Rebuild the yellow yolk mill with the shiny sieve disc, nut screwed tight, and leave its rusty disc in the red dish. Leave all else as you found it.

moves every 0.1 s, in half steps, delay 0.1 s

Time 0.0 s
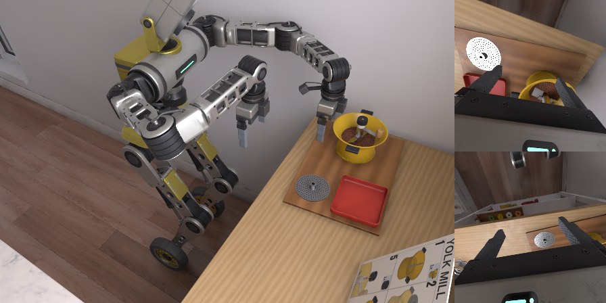C545 R508690456500600500549500587110e456646408 L567706476500600500549500587110e542661543

hold
R500494500 L500494500
R500480500e500482500 L500480500e500482500
R500464500e500464500 L500464500e500464500
R500454500e500454500 L500454500e500454500
R500452500e500454500 L500452500e500454500
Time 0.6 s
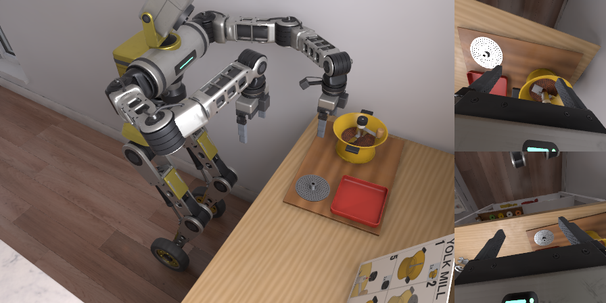C545 R508684456500600500549500587110e456642408 L568700476500600500549500587110e542657542

R500452500e500454500 L500454500e500454500
R500464500e500458500 L500464500e500458500
R500480500e499474498 L500480500e501474502
hold
hold
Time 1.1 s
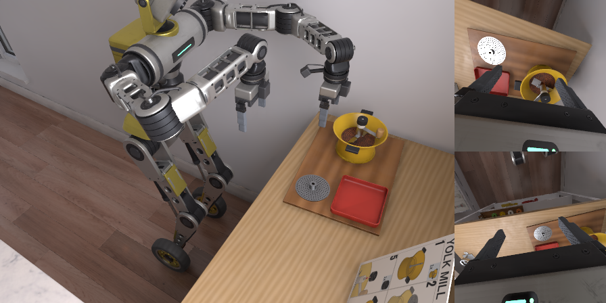C545 R508675456500600500549500587110e456631408 L567691476500600500549500587110e542646543

R500500500
hold
hold
Le500490500
Le499474503
L500498500e497462503
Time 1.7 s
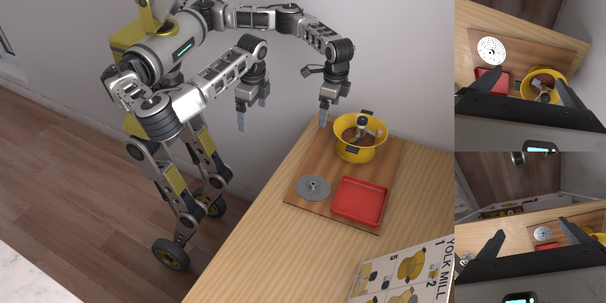C545 R508675456500600500549500587110e456631408 L567691476500600500549500587110e542645543

Le495462504
Le493460498
Le491458497
Le490460495
Le487462494
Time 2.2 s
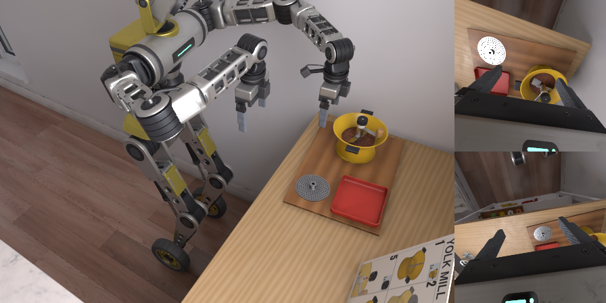C545 R508675456500600500549500587110e456631408 L567691476500600500549500587110e540632542

Le486464490
Le484464489
Le486470490
hold
hold
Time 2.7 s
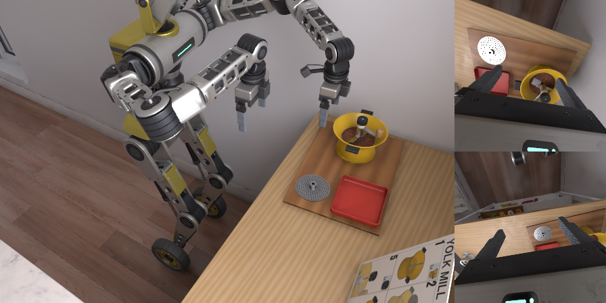C545 R508675456500600500549500587110e456631408 L567691476500600500549500587110e537625540

hold
B500500498
B500500493
B500500485
B500500476
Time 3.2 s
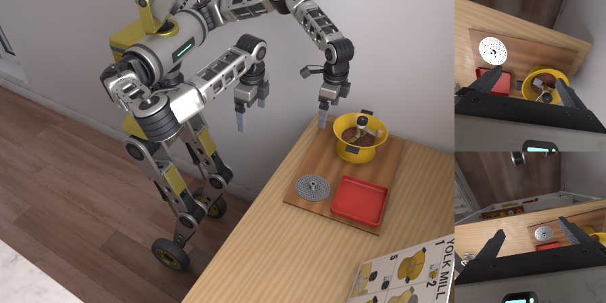C545 R507675454500600500551500586110e453631407 L566691473500600500551500586110e537625538

L499500498 B500500468
R499500498 B500500461
L499500498 B500500455
B500500448
L497500499 B500500441
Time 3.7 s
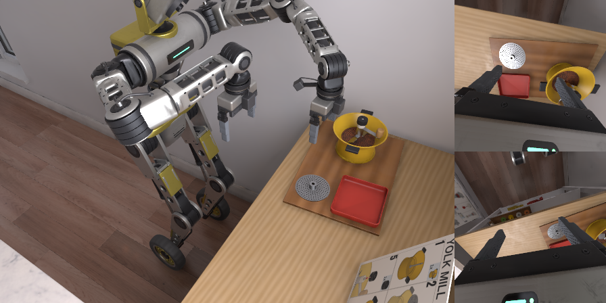C545 R497675445500600500562500579110e440631406 L558691455500600500562500579110e538625525

B500500436
R497500499 B500500432
B500500427
L499500498 B500500423
B500500421
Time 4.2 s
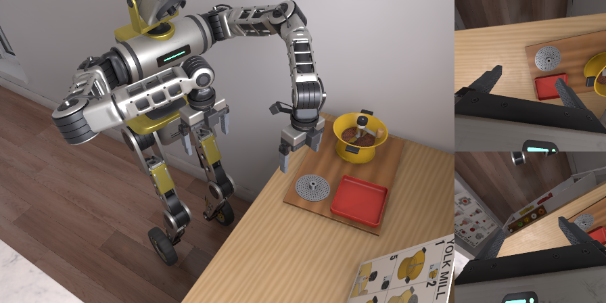C545 R471675430500600500582500557110e403631410 L533691422500600500582500558110e533625493

B500500419
B500500418
B500500418
B500500419
B500500420
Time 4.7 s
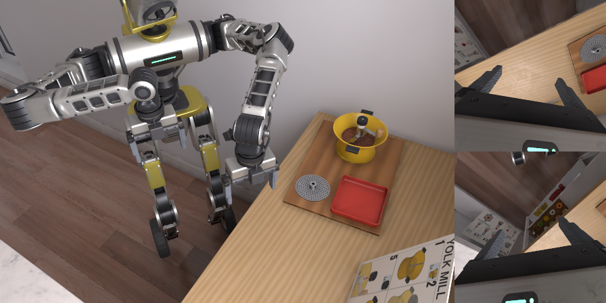C545 R444675424500600500595500533110e376631421 L501691398500600500595500533110e523625469

B500500422
B500500424
B500500428
B500500433
B500500438
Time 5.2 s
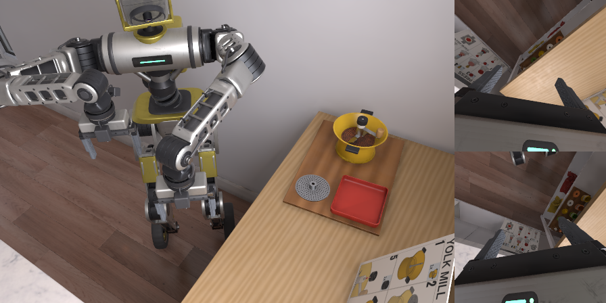C545 R415675425500600500600500504110e348631442 L462691385500600500600500504110e503625446

L502500500 B500500443
B500500450
R502500500 B500500457
B500500464
L502500500 B500500471
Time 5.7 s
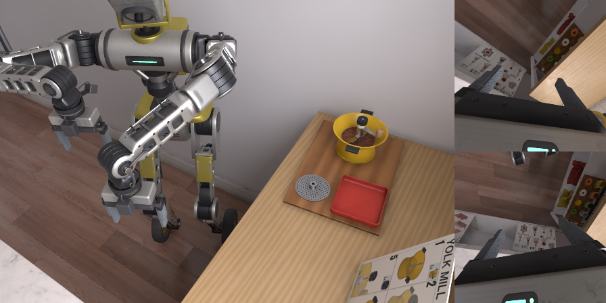C545 R396675431500600500599500485110e333631462 L434691382500600500599500485110e485625433

B500500479
B500500487
R502500498 L504500498 B501500494
B510500499
B525500501
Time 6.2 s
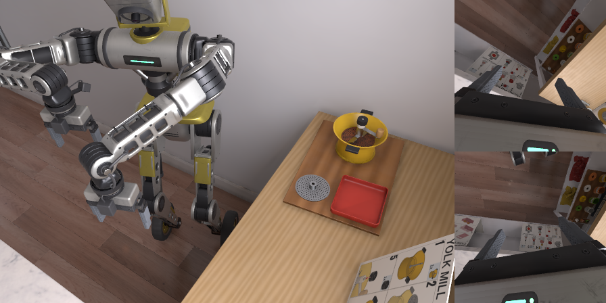C545 R391675432500600500598500479110e329631469 L427691382500600500598500479110e479625430

L498502496 B539500500
B544500499
B540500500
B528500500
hold
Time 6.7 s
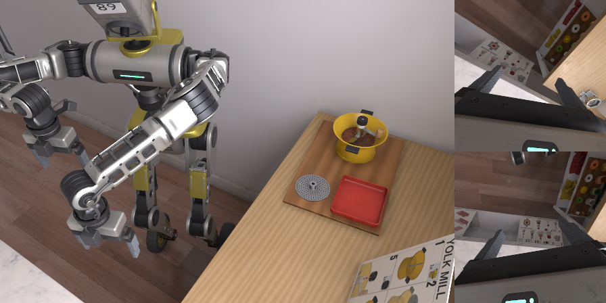C545 R386675411500600500598500479110e325631448 L422691360500600500598500479110e475625409

B501500504
B499500510
B501500517
B503500523
L502502500 B505500530
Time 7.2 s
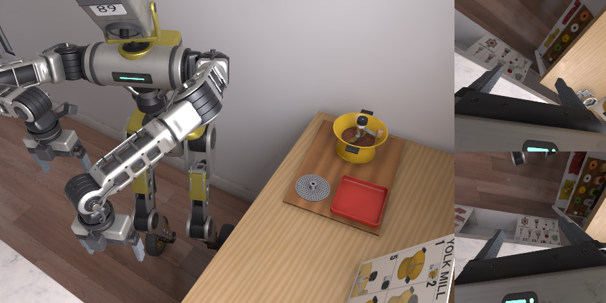C545 R390675409500600500599500484110e327631442 L429691360500600500599500484110e479625410

R502498500 L502500500 B506500536
L502500498 B506500542
B507500548
B508501553
L502500500 B509501558
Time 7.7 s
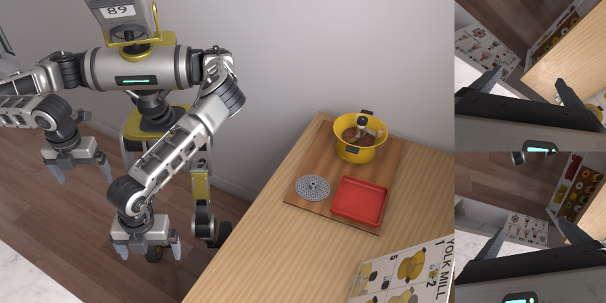C545 R404675401500600500600500498110e336631427 L449691358500600500600500498110e490625415

B509500562
R502500500 B509500567
B510501571
B510501574
B511501577
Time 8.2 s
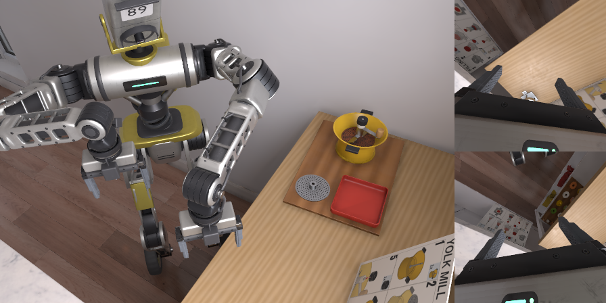C545 R434675392500600500597500526110e362631396 L489691364500600500596500526110e514625431

B511501580
B512501582
L502500501 B512501583
B512501583
B511501584
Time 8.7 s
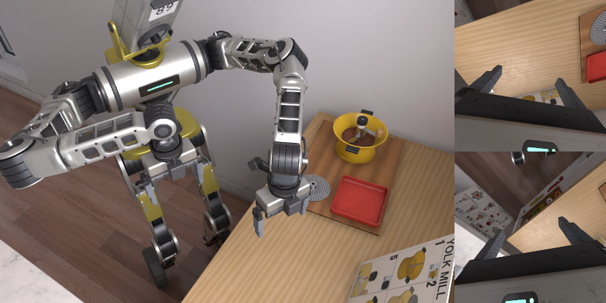C545 R464675392500600500585500552110e391631378 L525691380500600500585500552110e528625449

B511501584
B512501583
B512500581
B511500580
B511501578
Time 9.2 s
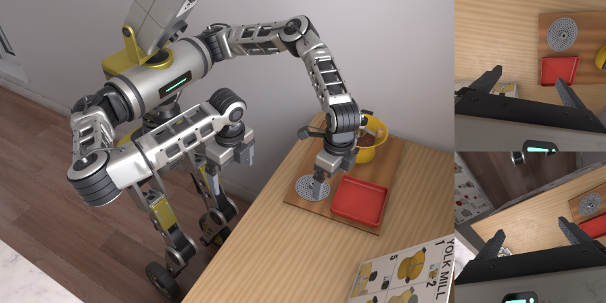C545 R499675403500600500563500578110e439631365 L561691413500600500562500578110e541625482

B511501575
B510501571
B509501567
B509501563
B508500559
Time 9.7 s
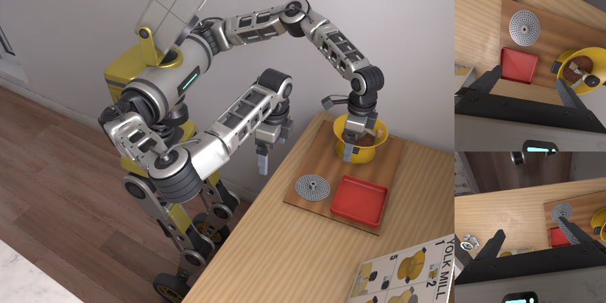C545 R522675420500600500540500592110e475631367 L579691446500600500539500592110e542625507

B508500554
L498500498 B507500549
B506500543
L500500498 B505500537
R498500498 B504500531
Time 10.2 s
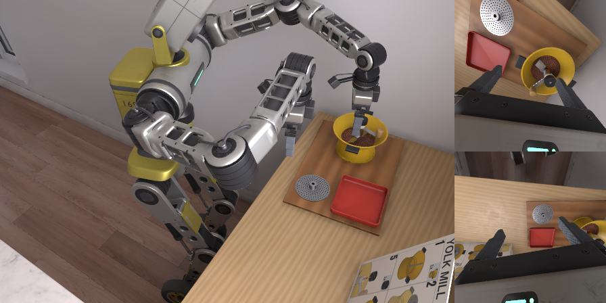C545 R534675434500600500524500597110e495631372 L586691468500600500524500597110e540625521

B504500525
B503500518
R500500498 L500500498 B502500511
hold
hold
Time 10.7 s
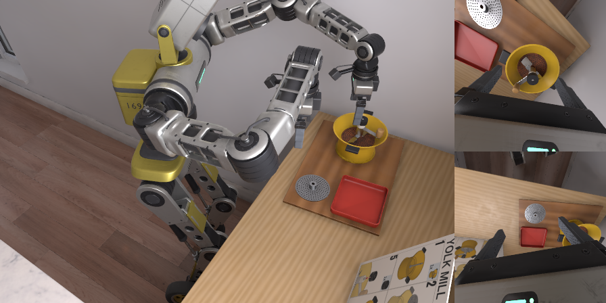C545 R539675440500600500517500599110e506631377 L588691478500600500516500599110e538625528

hold
hold
hold
R506504502504510502460 L502500500500518500460
R514510502508520504460 L504500500500540500460
R524516505512532508460 L506500502500564500460
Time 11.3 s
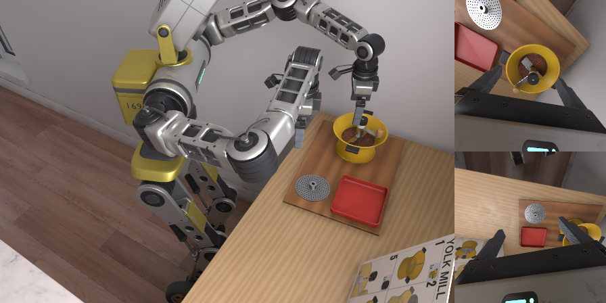C545 R539675440500600501520499598102e505632376 L588691477500600500522500598102e538625528

R530520507518544512500 L508498502500584500475e504510500
R534522509520550512500 L510500504500596500500e504510498
R538524509520552512500 L510500502500604500500e504512498
R540524511522554512500 L510500502500606500500e502514500
R540524511522554512500 L510498502500606500500e502512498
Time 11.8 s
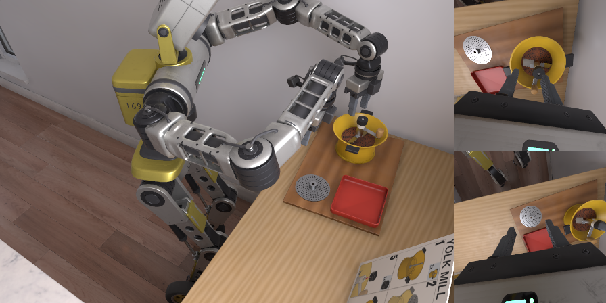C545 R549681442493598521562488578062e507639376 L590691478500600500590500544046e539629528

R540522509522552512500 L508498502500606500500e504514498
R540522509520552512500 L508498502500604500500e504514498
R542524509520554512500 L510500502500604500500e500510498
R542522509522554512500 L510500502500606498500e502506496
R540522507522554512500 L508500502500606500500e500510498
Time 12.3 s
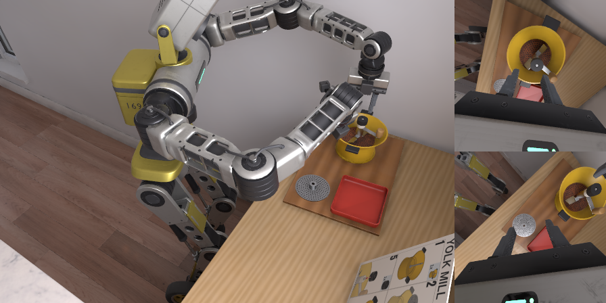C545 R560687445497590543593487535062e507645374 L593690479500600500586500449046e540632527

R540520507522554512500 L508500502500606500500e502512498
R536520507522554512500 L508502502500606500500e500510498
R532520507522552512500 L506502502500604500500e500508498
R538528509526548507500 L504500500500596500500
R546534513532542501500 L504504500500582500500
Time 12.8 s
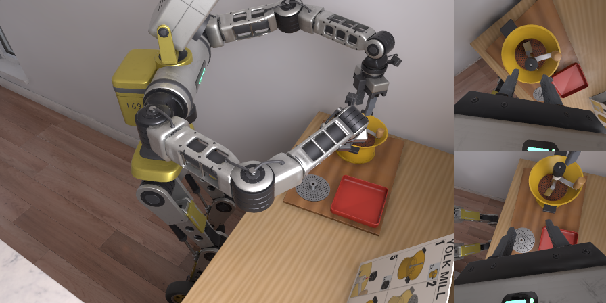C545 R569693446511581557599496488062e505651372 L595691480500600500514500401046e540634527

R548544515538534493500 L508516502500554500500
R546548515540528487500 L510524502500524500500
R534538511534520485500 L506518500500508500500
R520524506524514489500
R508512504512508494500
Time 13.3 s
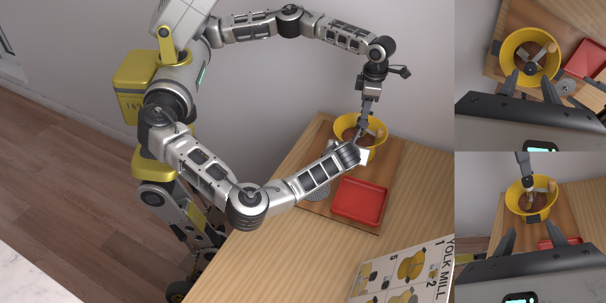C545 R581704450536556575590500457062e500668371 L597694480499600500471500404046e541638525

hold
hold
R500500500
hold
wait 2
R504514512 L500512500
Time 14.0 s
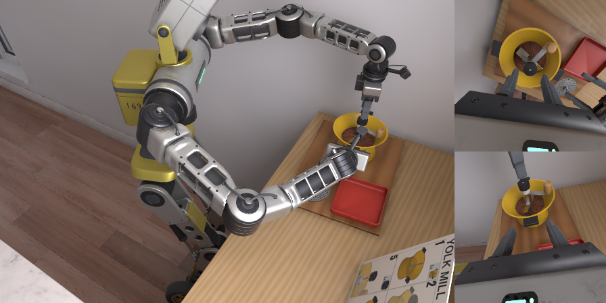C545 R582705450538553576589500455062e500669371 L596694480500600500471500404046e541638525

R510528522 L502524500
R513534528 L502534502
R515532528 L500536500
R513528528 L500532500e500508500
R511524524 L500526500
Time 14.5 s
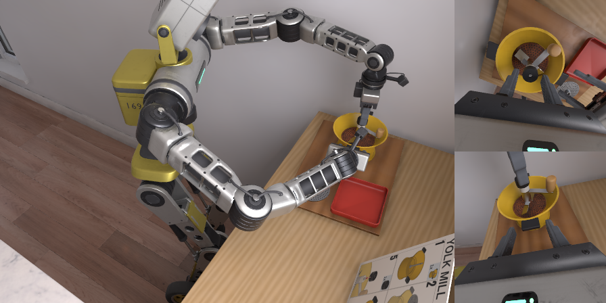C545 R585712457538553576589500455062e503672376 L597702480499600500471500404046e541641526

R508512514 L500514500
hold
R500500498
R500500498500500500460 L500498500500500498460
R500500500500500500460 L500500500500500498460
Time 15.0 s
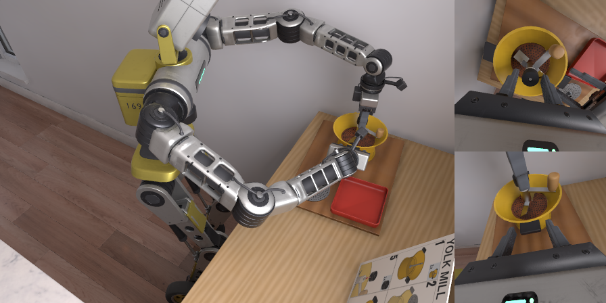C545 R586715459538553576589500455062e505674379 L597704480500600500471500404046e541642526

R500498500500500500460 L500500500500500500460
R500500500500500500461 L500500500500500500490
L500500500500500500490
L500500500500500500490
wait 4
L502500500500450500500
L502500500500400500500
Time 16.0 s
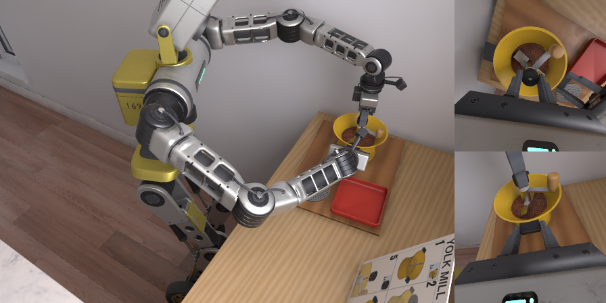C545 R586715459538553576589500455040e505674379 L597704480500600500471500404031e541642526

L500500500500382500500e500494496
L500500500500380500500
L500500500500380500500
L500500500500382500500e498492498
L500500500500382500500
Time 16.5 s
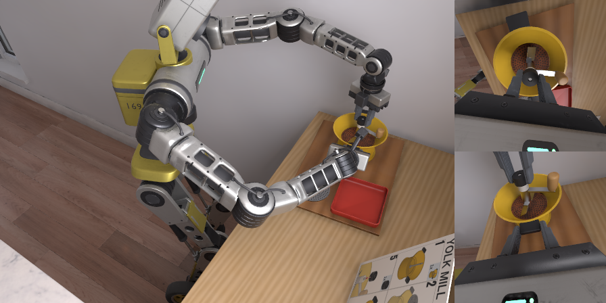C545 R586715459538553576589500455040e505674379 L597704480500600500568500426031e541641526

L500500500500380500500
L500500500500380500500e498492498
L500500500500382500500
L500500500500382500500
L500500500500380500500e498492496
